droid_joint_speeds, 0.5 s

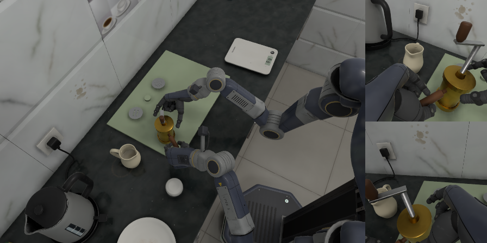R joints 11 27 -5 95 29 -73 30, 596 -137 1018, 19 67 -72, 96 -27 1, 59, tips 13 -3 124, 16 96 126, 7 44 65, -10 41 57, -22 42 52. L joints 11 31 -58 98 -7 -69 99, 543 -55 990, 34 -62 -71, -87 -48 0, 9, tips 15 -28 124, 16 -60 124, 6 -43 75, -10 -40 66, -21 -39 60. Torso joints 636. Base. Camera 379 317 1881, 16 -46 -87, -96 -27 -3

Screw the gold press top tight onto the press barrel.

[0.08, -0.16, 0.05, -0.33, 0.30, 0.26, -0.51, 0.34, 0.000, 0.000, 0.000, 0.000, 0.002, -0.001, 0.000, -0.001, 0.010, 0.000, -0.001, 0.006, 0.000, -0.002, 0.008, 0.00, 0.00, 0.00, 0.00, 0.00, 0.00, 0.00, 0.89, 0.000, 0.000, 0.000, -0.002, -0.008, 0.003, 0.000, 0.000, 0.000, 0.000, 0.000, 0.000, 0.000, 0.000, 0.000, 0.000, 0.000, 0.000, 0.000]
